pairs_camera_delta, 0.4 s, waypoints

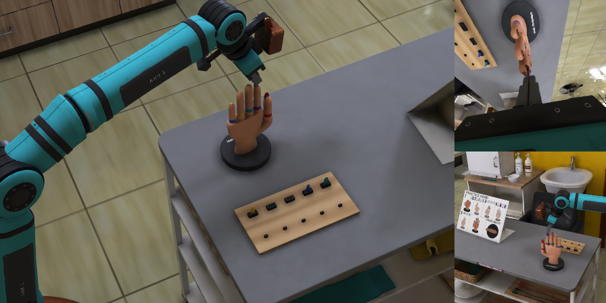R 67 -173 1787, 35 46 82, -51 -64 58, 0. Camera 1480, -4 -66 -75

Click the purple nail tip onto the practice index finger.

position x=+1 y=+5 z=+8 rotation rx=-0.1 ry=-0.2 rz=+0.1
